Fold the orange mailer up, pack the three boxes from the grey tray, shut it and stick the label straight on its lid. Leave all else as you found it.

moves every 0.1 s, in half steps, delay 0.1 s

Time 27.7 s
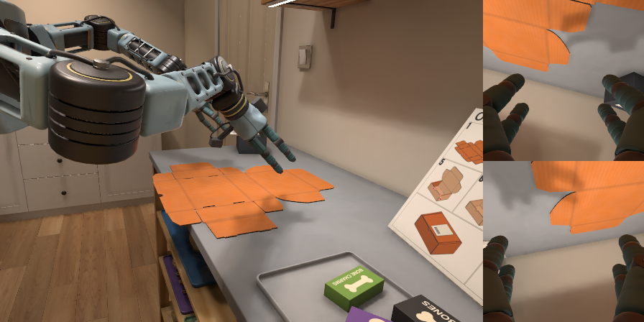C516 R513545434557571541459481589112t519434631i519566631m481566631r481434631e455512339 L482545511568572511463520591081t519548631i519451631m481451631r481549631e379478536

hold
hold
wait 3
L496500501
L496498501
hold
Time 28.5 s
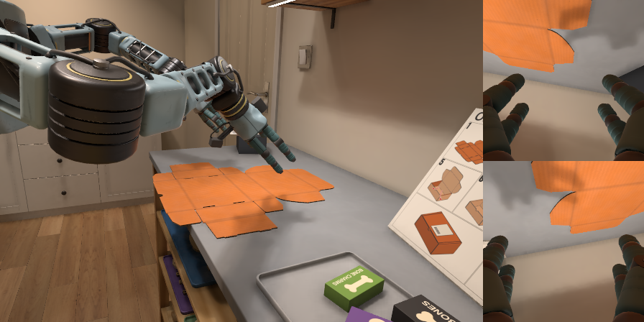C516 R513545434557571541459481589112t519434631i519566631m481566631r481434631e455512339 L482545511569571510466519592081t519548631i519451631m481451631r481549631e379479536

hold
hold
R505526497500502500500t500506500i500494500m500494500r500506500 L501526502
R509556496t500512500i500488500m500488500r500512500 L505556504
R518592495t500512500i500488500m500488500r500512500 L510592508
R519614496500502500500t500511500i500489500m500489500r500511500 L512614506
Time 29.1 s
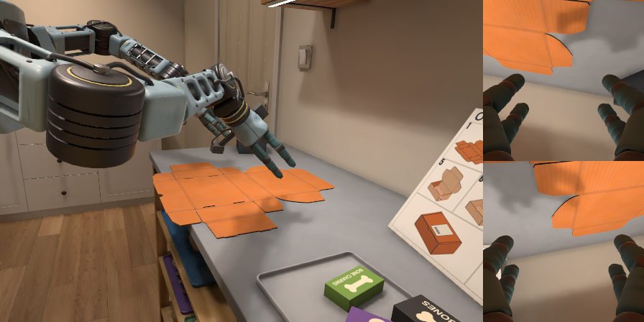C516 R514550434557571541460481590100t519442631i519559632m481559632r481441632e455513340 L483550511569571511466519592081t519548631i519451631m481451631r481549631e380481536

R514618495t500503501i500496501m500496501r500504501 L508618504
R505610497502502499500t500514501i500479501m500479501r500521501 L501610502e528560488
R499576496t500503500i500495500m500495500r500505500 L493586497
R496542498t500515499i500477499m500477499r500523499 L485558493
R493524497t500496498i500506498m500506498r500494498 L469532487498500501500
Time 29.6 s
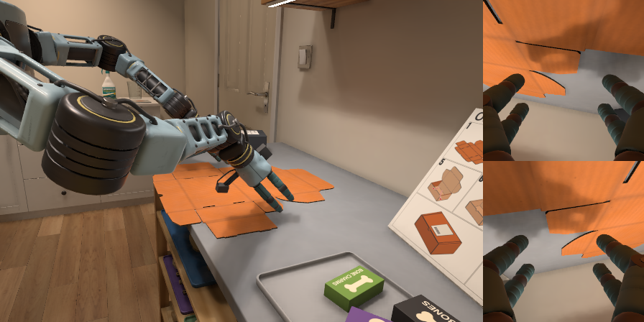C516 R516571433557571540461481590072t519455632i519543632m481543632r481457632e453521342 L484572512569572510466519592081t519548631i519451631m481451631r481549631e386493534

R487522495500500500500t500496499i500507499m500507499r500493499 L453514481498500504500
R465518485498500504500 L441508478497500507500
R444510478496498505500e488494472 L437506476498500508500t501501500
R426506471496498508500e485488461 L436506474497500509500
R421506470495498511500t501498500 L436506474496500508500t502501500
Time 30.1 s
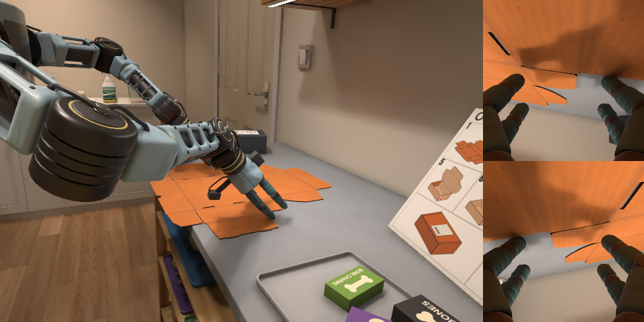C516 R511574431557572540461481590079t518453631i519548631m481548631r481452631e451522340 L475574508567573510466518592080t517548631i519451631m481451631r481549631e382494536

R426506471t501498500 L442506477496500508500t502502500
R438502477497498509500t501505500i500496500m500496500r500504500 L454500483495498506500
R466484487499500506500 L482476503483488504500t503502500
R492464496500498500500 L508450521469474504500
R496450505494492495500t500505500i500496500m500496500r500504500e504488495 L521442534450460508500e485468506
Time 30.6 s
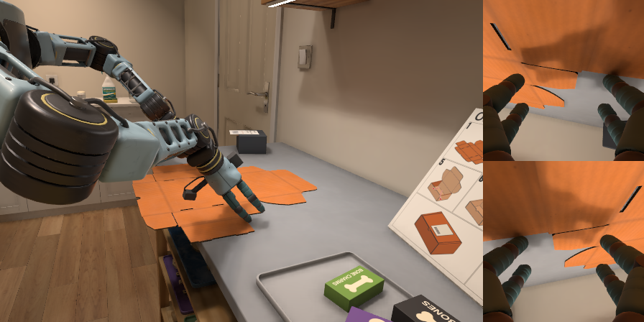C516 R499573426553576539460482590073t518456631i519546631m481546631r481454631e448520332 L466573505564577509463521590082t519549631i519451631m481451631r481549631e377493539

R486450512485482489500t500505500i500496500m500496500r500504500e512482506 L523452537436448513500t499499500e488472504
R469464519478474486500t500505500i500496500m500496500r500504500 L521470534425442515500e494488502
R459478521473468485500t500505500i500496500m500496500r500504500 L520482535424440516500e494498502
R453486523473466485500t500505500i500496500m500496500r500504500 L518488533422440518500
R450490523471466486500t500505500i500495500m500495500r500505500 L517490532422440518500
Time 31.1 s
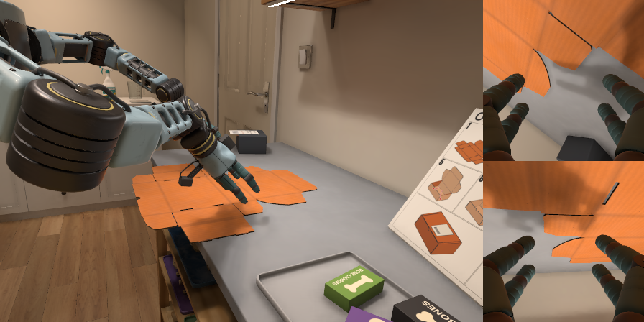C516 R495566429553576537446496584061t518463631i519541631m481541631r481459631e450517333 L471566513555583493431550553081t519549631i519451631m481451631r481549631e374489540

R450492523471466486500t500505500r500505500 L516492530422440518500
R450494523471466486500t500505500i500495500m500495500r500505500 L514492531421440516500
R448494524471466486500t500505500i500495500m500495500r500505500 L514494531421440516500
R448494524471466486500t500505500i500495500m500495500r500505500 L514494531421442516500
R447494522471466486500t500505500i500495500m500495500r500505500 L514496531422442518500
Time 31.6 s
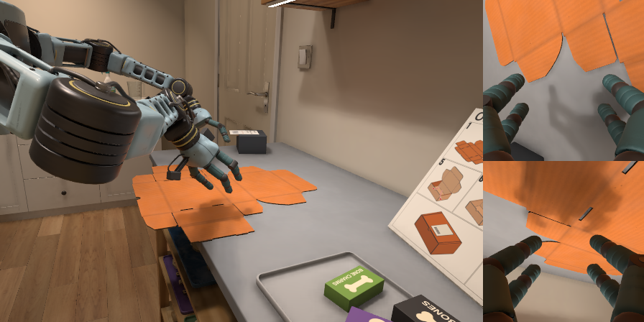C516 R484564434552578534427521565046t518471631i519534631m481534631r481466631e454517339 L475564519553579468415550483081t519549631i519451631m481451631r481549631e373496540

R449494521471466486500t500505500i500495500m500495500r500505500 L515496529423442519500
R449494521471466486500t500505500i500495500m500495500r500505500 L517496525422440520500
R449494521471466486500t500505500i500495500m500495500r500505500 L519496521423442522500
R449496521471466486500t500505500i500494500m500494500r500506500 L521498517421442523500
R450498523471466486500t500505500i500494500m500494500r500506500 L522498514422444525500e513552484
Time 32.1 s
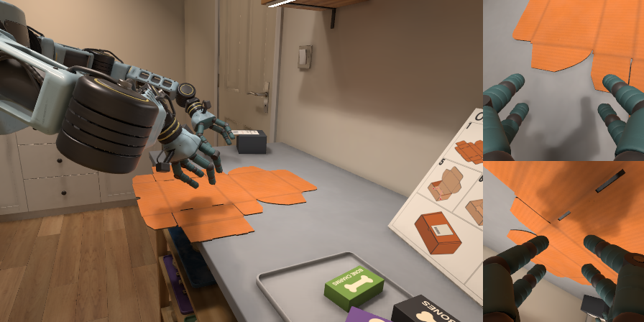C516 R474563439553579530417540540032t518479631i519527631m481527631r481473631e457517347 L479564524559564451429512431081t519549631i519451631m481451631r481549631e374504539

R448500524471466486500t500505500i500494500m500494500r500506500 L524498510422444528500e512562479
R448502524471466486500t500505500i500494500m500494500r500506500 L523500506423446529500e513566476
R446506523471466486500t500505500i500494500m500494500r500506500 L527502501422448532500e519562472
R445510526471466486500t500505500i500494500m500494500r500506500 L529504497421450533500e524558468
R443516527471466486500t500505500i500494500m500494500r500506500 L531504493421452533500e525552466
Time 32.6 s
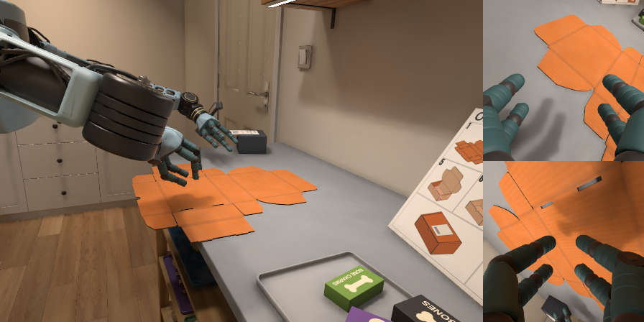C516 R464564443554580527416553513018t518485631i519520631m481520631r481481631e459516355 L484563526566550444459461417081t519549631i519451631m481451631r481549631e376514535

R443520527473466485500t500505500i500494500m500494500r500506500 L532504490420452536500e523546467
R443522527473466485500t500505500i500494500m500494500r500506500 L532502487420452536500e524544468
R443522527473466485500t500505500i500494500m500494500r500506500 L532502487422454535500e520536469
R448520524475470488500t500505500i500494500m500494500r500506500 L530500487431458531500e513532474
R458516520479474490500t500504500i500494500m500494500r500506500 L524500488442466526500e511524478
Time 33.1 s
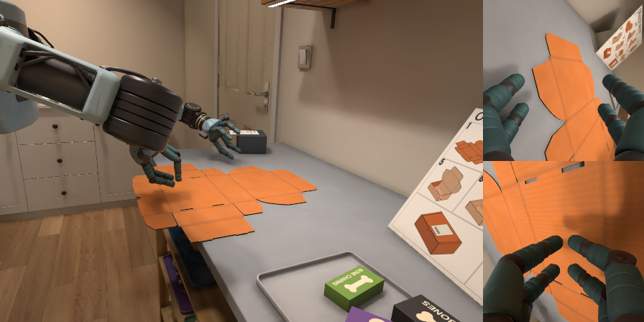C516 R453568449556579524423561482002t518493631i519512631m481512631r481489631e459517369 L491564524575535443499416446081t519549631i519451631m481451631r481549631e381523529

R474510511i500494500m500494500r500506500 L516500491463478516500e509516484
R486504505t500504499i500494498m500494498r500506498
Rt500513493i500480489m500481490r500519490
R496500498500498500500t500508497i500488495m500489495r500511495
Rt500504499i500494498m500495498r500505498
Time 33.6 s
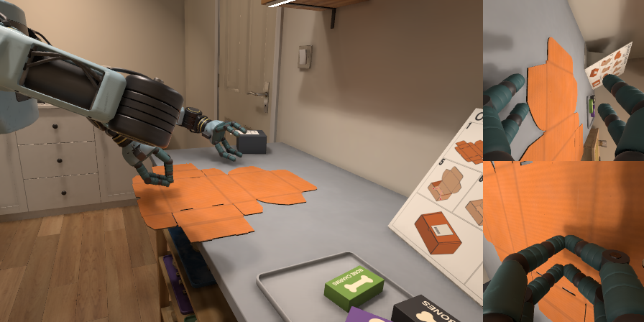C516 R449570452557579523427561470000t518496631i519507631m481506631r481495631e459517375 L494564523578530446513407466081t519549631i519451631m481451631r481549631e382526526

Rt500502499i500495498m500496498r500504498
Ri500495497m500497498r500503498
Rt500502498i500496497
Ri500495497m500496498r500504498 L497496495
hold
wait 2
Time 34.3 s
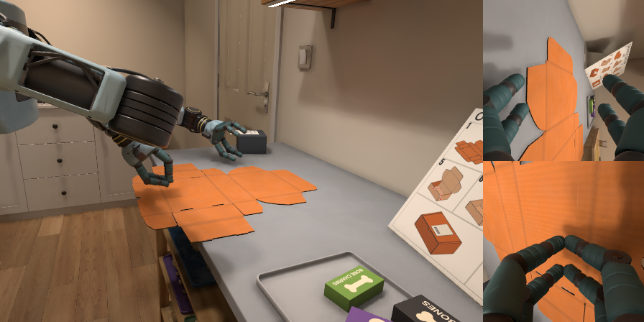C516 R448570452557579524427561470000t518495631i519508631m481507631r481494631e459517375 L494564523579530446513407466081t519549631i519451631m481451631r481549631e381526527

hold
R504526499
R508548502
R508552502
R504536499t500502499
R501522497
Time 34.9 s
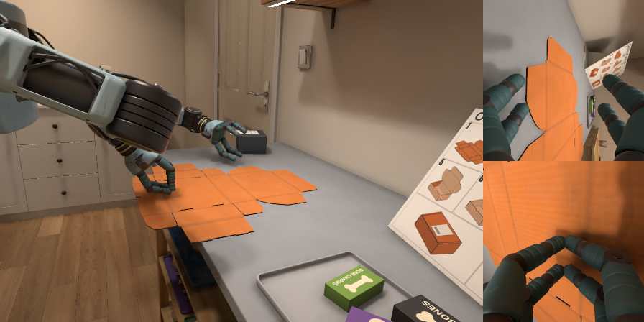C516 R450577452557579523427561470000t518495631i519508631m481507631r481494631e458520375 L494564523578530446513407466081t519549631i519451631m481451631r481549631e381526527

R499514496i500496498 L501498494
L508498477
R501508497r500504498 L519500457
Rt500503499m500498499 L531500432
Rt500502499r500504498 L538500418
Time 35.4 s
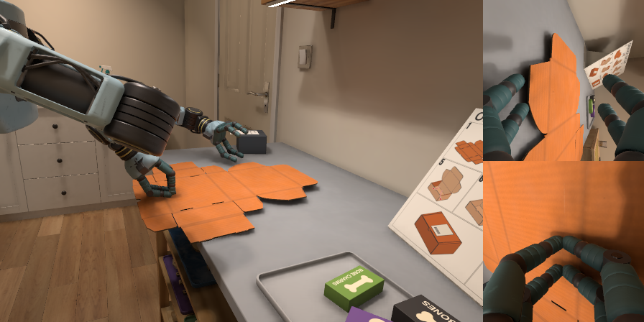C516 R449579452557579524427562470000t518494631i519506630m481505630r481493631e457520375 L496564519578530446512407466081t519549631i519451631m481451631r481549631e382526526

L538498418
R502502499i500499499 L533498428t500495500i500504500m500504500r500496500
R504488499m500499499 L521500454
R514472503r500504498 L510504476i500504500m500504500r500496500
R539466514 L502504492500498500500t500495500i500504500m500504500r500496500
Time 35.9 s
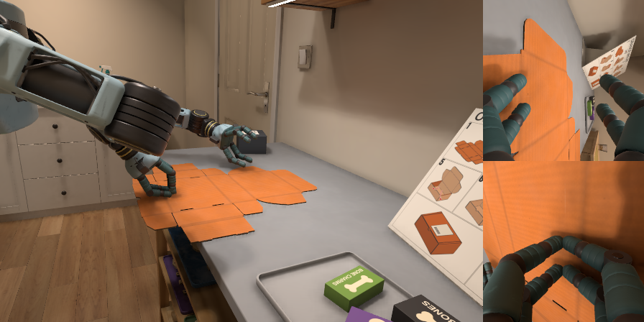C516 R450578452557579523427561470000t518494631i519507630m481506630r481493631e458520375 L503564506578530446513407466074t519545631i519454631m481454631r481546631e386528522

R563470524i500498499 L497506499t500495500i500504500m500504500r500496500
R568492528 L496504501t500495500i500505500m500505500r500495500
R559512522 L496504501502502499500t500495500i500504500m500505500r500495500
R536528514i500497499 L491492497508506494500t500495500i500505500m500505500r500495500
R516536506 L485478493517514486500t500495500i500505500m500505500r500495500
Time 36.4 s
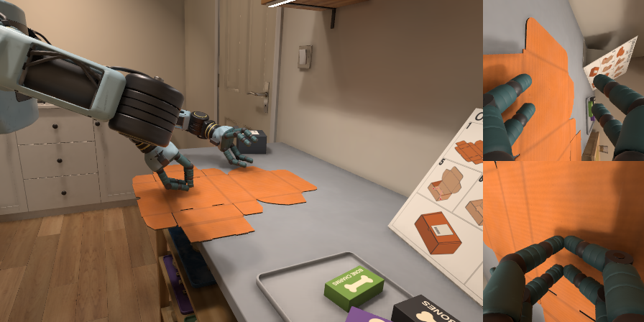C516 R462576457557579523427561470000t518494631i519508630m481506630r481493630e459517375 L503565506578530446512407465061t519537631i519460631m481460631r481540631e386529522

R503530501 L478464486528520478500t500495500i500505500m500505500r500495500
L474458479534526472500t500495500i500505500m500505500r500495500
L470456474540528467500t500495500i500505500m500505500r500495500
L466454472541530464500t500495500i500505500m500505500r500495500e473490524
Ri500501501 L462454470543532460500t500495500i500505500m500505500r500495500e470492523
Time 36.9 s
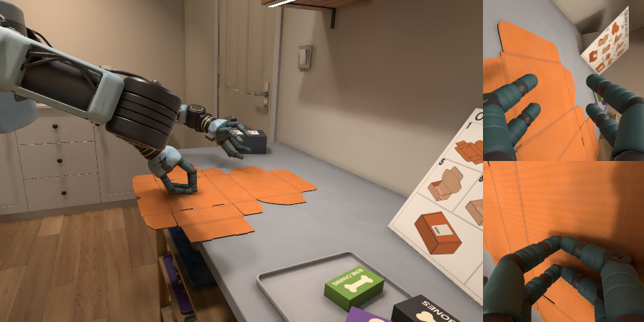C516 R462579457557579524427562470000t518492631i519504628m481503628r481491631e458518375 L498558502575529441490416446048t519531631i519466631m481466631r481534631e383528525

Rt500503499i500502501m500501501 L458456471542532459500t500495500i500505500m500505500r500495500e469494522
L455460470542534459500t500495500i500505500m500505500r500495500
L454464469541534457500t500495500i500505500m500505500r500495500
R502508499t500502499r500504498 L451468468541534457500t500495500i500506500m500506500r500494500
Rm500502501 L448470468538532457500t500495500i500506500m500506500r500494500
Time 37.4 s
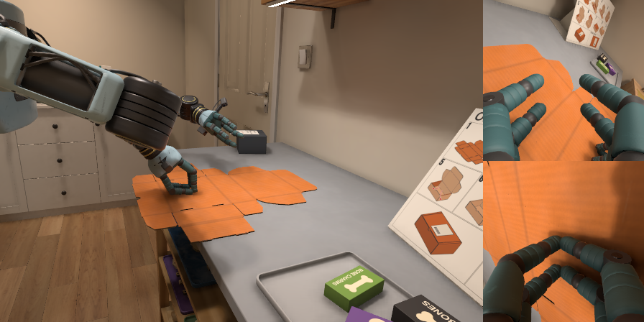C516 R462579457557579524427562470000t518492631i519504628m481503628r481491631e458518375 L488549495569528433452447430033t519523631i519473631m481474631r481526631e374527530

Ri500503501 L444474466536532458500t500494500i500506500m500506500r500494500
L443476464536532458500t500494500i500506500m500506500r500494500
L440482466534532457500t500494500i500506500m500506500r500494500
Rm500502501 L435486470532532458500t500494500i500506500m500506500r500494500
Rt500502499 L433492474528532459500t500494500i500506500m500506500r500494500e459502511
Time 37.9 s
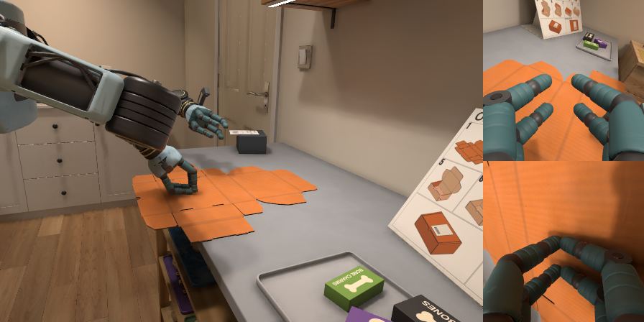C516 R462579457557579524427562470000t518492631i519504628m481503628r481491631e458518375 L478545489562527426429480433018t519515631i519481631m481481631r481519631e368528532

L434498475528530459500t500494500i500506500m500506500r500494500e460502509
L438504477528526463500t500494500i500506500m500506500r500494500
Rm500503501r500504498 L444510478526522467500t500494500i500506500m500506500r500494500
L450512481525518473500i500506500m500506500r500494500
Ri500503501 L460510484521514478500i500506500m500506500r500494500
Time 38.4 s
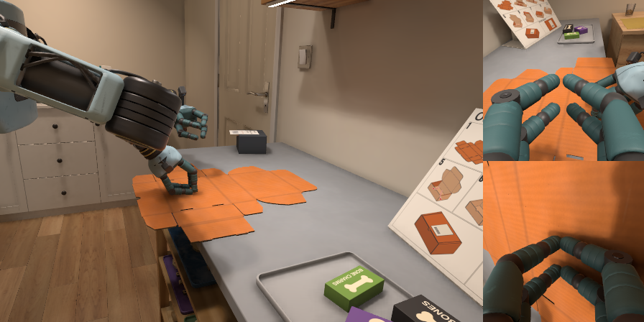C516 R462579457557579524427562470000t518492631i519504627m481503628r481491631e458518375 L465545484555527421417513446001t519506631i519489631m481489631r481511631e359528534

L473506489514508485500i500506500m500506500r500494500
Rr500503499 Lt500492496i500511495m500511495r500489495
Lt500490495i500515493m500514493r500486493
Lt500496499i500505498m500504498r500496498
Rt500501499 Lt500496499i500505498m500504498r500496498
Ri500504502 Lt500497499
Lt500498498i500504497m500503498r500497498
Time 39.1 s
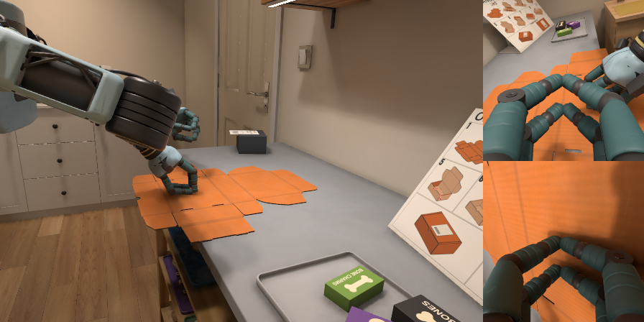C516 R462579457557579524427562470000t518491630i519504627m481503627r481491631e458518375 L460547483554529421416524452000t519505631i519492631m481494631r481507631e355527535

hold
L502502499t500497498i500505497m500504498r500496498
hold
Lt500497499
hold
Ri500503502
hold
Lt500498499i500504498
L493502497509504492500
L483506493521512478500
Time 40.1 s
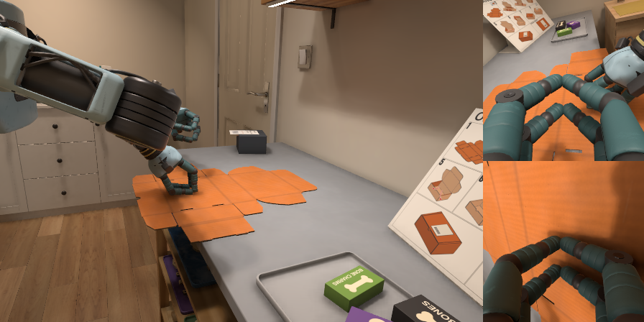C516 R462579457557579524427562470000t518491630i519504627m481503627r481491631e458518375 L460547483554529421416524452000t519505631i519492631m481494631r481506631e355528534

L472514488530518469500
L461520483532520466500
Rt500502500 L455526480530518467500
L454528479528518471500
L461524483523514477500t500502500i500500499m500500499r500500499
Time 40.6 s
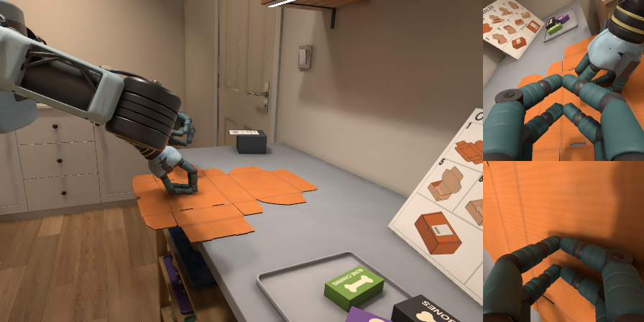C516 R462579457557579524427562470000t518491630i519504627m481503627r481491631e458518375 L455550481552533421418547466000t519505631i519492631m481494631r481506631e351527535

Rt500502499 L475518488516510484500t500517502i500485502m500485502r500515502
L491506494505504494500t500532501i500469501m500468501r500532501
L508494502496498505500t500534500i500465500m500465500r500535500
L526482509484492516500t500525499i500474499
L540474516477486526500
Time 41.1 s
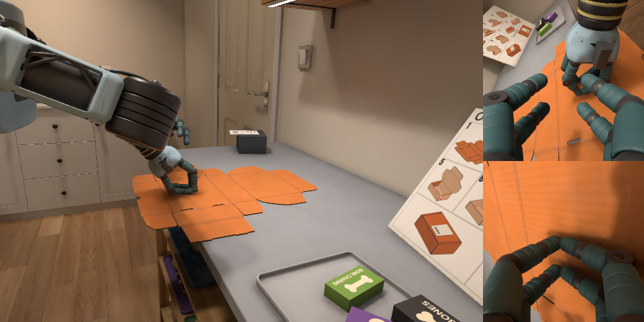C516 R462579457557579524427562470000t518491630i519504627m481503627r481491631e458518375 L451553479550535421422557475055t519536632i519465632m481466632r481535632e348527535

L554468521470482533500i500495499
L567468526462478541500e554502497
L577472530458476544500t500500499e561502494
L584478534455474548500t500499499i500501500
L586484536455472551500r500499500
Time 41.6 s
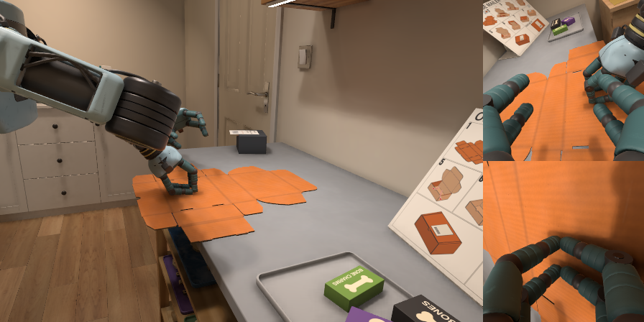C516 R462579457557579524427562470000t518491630i519504627m481503627r481491631e458518375 L463547484553529420415527454071t519544631i519456631m481457631r481543631e359528534

L587490534458466551500m500501500
L564496553466470543500t500503500i500498500m500498500r500502500
L522498587481478528500i500497500
L479500617493490515500
L450500635503500505500
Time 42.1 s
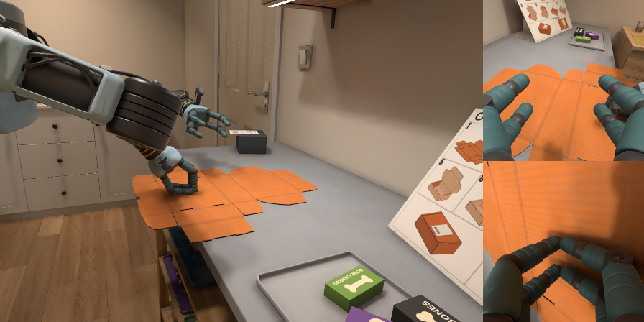C516 R462579457557579524427561470000t518491630i519504627m481503627r481491631e458518375 L475545496559526423423489437074t519545631i519455631m481456631r481544631e366527533

L427502605518516505500m500499500r500501500
L403502550539534507500e464450532
R499500498t500499500i500506502m500506502r500500499 L399504495556550507500
R495490496t500487502i500518504m500518504r500488501 L409508461566558500500
R490474492t500474501i500531504m500531504r500475501 L436510447566562490500
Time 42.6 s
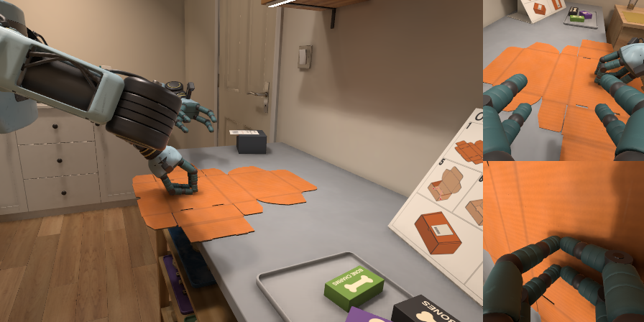C516 R463579457557579523427562470000t518490631i519505627m481504627r481490630e458518375 L459546510544545422413498450075t519546631i519454631m481455631r481545631e359519538

R483458490t500472500i500533503m500533503r500473501 L460510443564566480500
R475454481t500482499i500530502m500530501 L482510442562566474500
R467458474498500501500t500493499i500523500m500523499r500490499 L496510442560568468500
R462468466499500503500i500510500m500509500r500497500 L504510443558566464500
R459482458498500504500t500501500i500499500m500499500 L507510444557566463500
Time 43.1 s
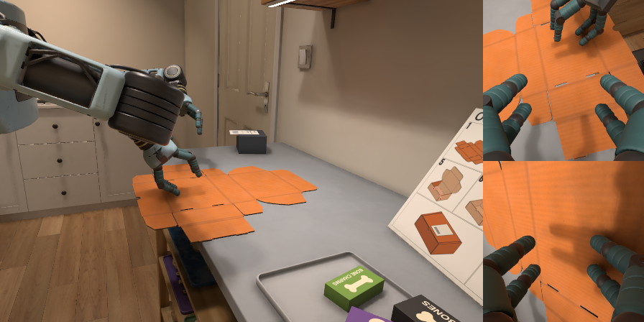C516 R458571455556579524427561470062t518463631i519541631m481540630r481463631e460515373 L453549499521573434403525498075t519546631i519454631m481455631r481545631e366516538

R456492455498500504500i500494500m500495501r500501500 L510510444556566461500
R454500452496500505500t500502500m500494500e502498479 L510512444556566461500
R454502452497500507500i500496500m500496500 L510512444556564461500
R456504450r500501500 L507512444556564461500
R457506452497502507500i500498500r500501500 L509514443557564463500e543492485
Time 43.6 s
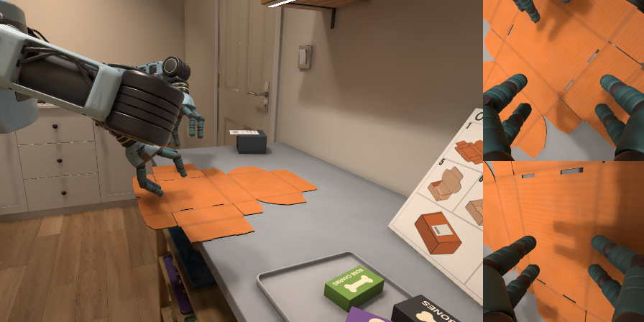C516 R450570447554581523425559469056t518464631i519537631m481536631r481464631e460515369 L454552490517588456421539548075t519546631i519454631m481455631r481545631e373516536

R455506453t500501500 L512520443558564464500e548492481
R454506452496500505500i500498500m500499500r500502500 L523538442559556473500
R454506452496500505500 L538564442562544484500
R459504455496500505500 L548580447560526495500
R465504461 L551586457551510503500
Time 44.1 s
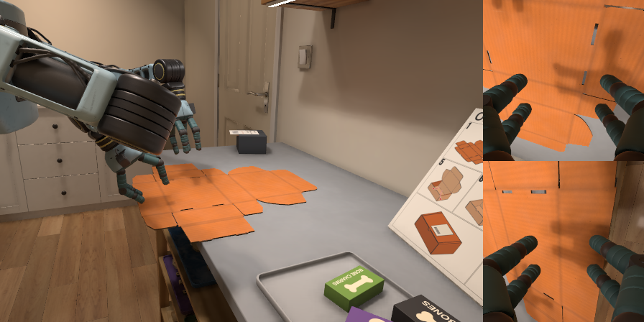C516 R440571436551583521423555468053t518465631i519534631m481535631r481465631e459518364 L460561478524596490460520590075t519546631i519454631m481455631r481545631e388516528

R475504471498500504500 L540568470537500504500
L523542484521498502500
R491500494
hold
hold
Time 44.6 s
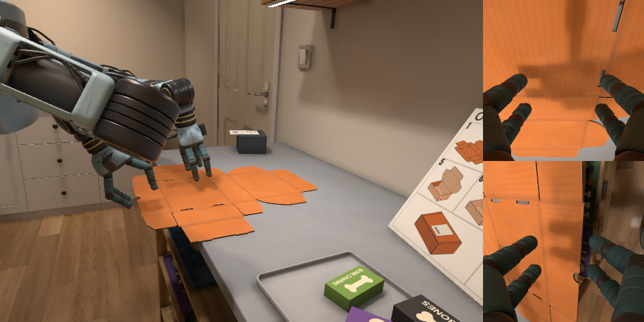C516 R437572431549585521422553467053t518465631i519534631m481535631r481466631e459518363 L466571474522597509462500592075t519546631i519454631m481455631r481545631e397518519

hold
R499500503t500505500i500495500m500495500r500505500 L491476518498498501500t500503500i500497500m500497500r500503500
R498498508502500499500 L486456539494492502500
R499496516t500505500m500495500r500505500 L488446567478472503500
R499496520501500497500t500505500i500495500m500495500r500506500 L497454583460450506500
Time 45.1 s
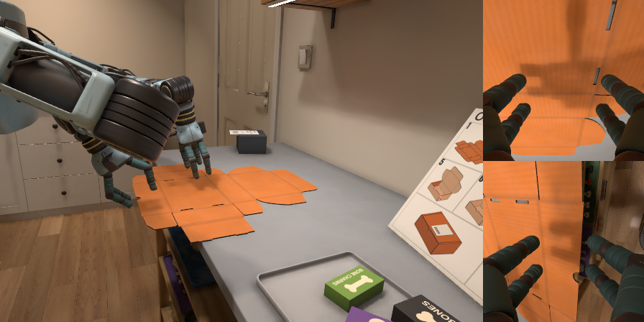C516 R437572432549585521422553467047t518469631i519532631m481532631r481469632e459518363 L465569476522597509461501592079t519548631i519453631m481453631r481547631e395517521

R500496524501500497500t500505500i500495500m500495500r500506500 L506468586447432508500
R502496523502500496500t500505500m500495500r500506500 L513482581440424508500
R502494523t500505500i500495500m500495500r500506500 L516492576438420509500
R500494522502500496500t500505500i500495500m500495500r500506500 L517494573437418507500
R502494523t500505500i500495500m500495500r500506500 L517496573439418506500e458512520
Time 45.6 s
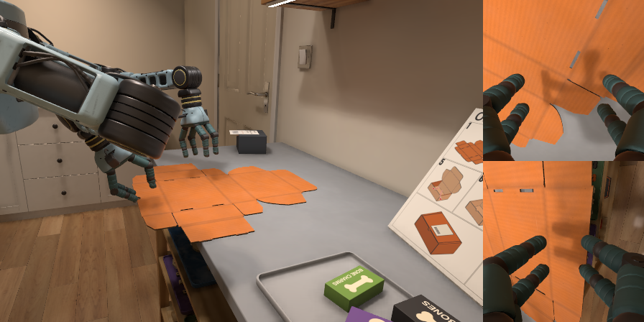C516 R437571437550584521423555468034t518475631i519526631m481526631r481476632e459519367 L466562492519597483425525562081t519549631i519451631m481452631r481548631e385517529

R500496524t500505500i500495500m500496500r500506500 L517496573439418506500e458512517
R502496523502500496500t500505500i500495500m500496500r500506500 L516498572437420507500e459514514
R502496523t500505500i500495500m500496500r500506500 L516498572437420507500
R505496521502500496500t500505500i500495500m500496500r500506500 L515498570437420507500
R505496521t500505500i500495500m500496500r500506500 L515498570438420509500
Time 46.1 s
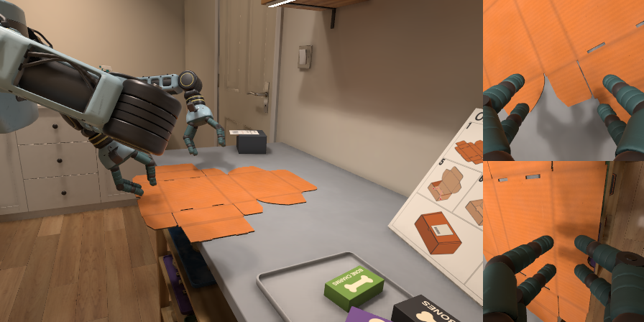C516 R438570442552582522424557468019t518483631i519519631m481520631r481484632e458519372 L470562506531584456406533497081t519549631i519451631m481452631r481548631e377520532

R506498520502500496500t500505500i500496500m500496500r500506499 L515498567438420509500
R509498520t500505500i500495500m500496500r500506499 L517500563438420509500
R511500519t500505500i500496500m500496500r500506500 L522500556436422513500
R514500517501500497500t500505500i500495500m500496500r500505500 L525502546432426518500
R516502513502500496500t500505500i500495500m500496500 L531504534429432525500
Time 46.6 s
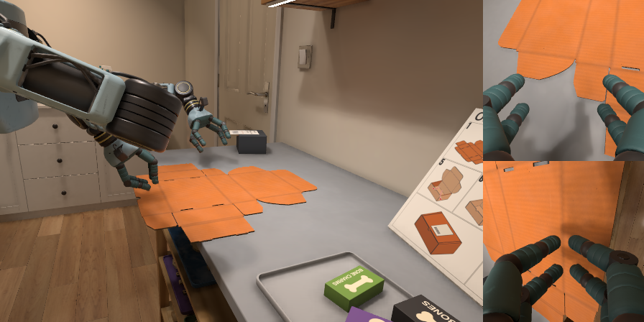C516 R440570447554581522425558469004t518491631i519512631m481514631r481493631e458519376 L475561521557563447428507431081t519549631i519451631m481452631r481548631e369526533

R518504512t500504500m500501500 L535506522426438530500
R520504511i500495500 L540508511422444532500
R518504509t500502499i500499499m500499499r500502499 L543508502422448535500
R520504508502500499500t500509496i500488494m500487495r500512494 L545508498420450536500e545508474
R520506508t500504498i500495498m500493499r500505498 L545508495419452537500e545504474
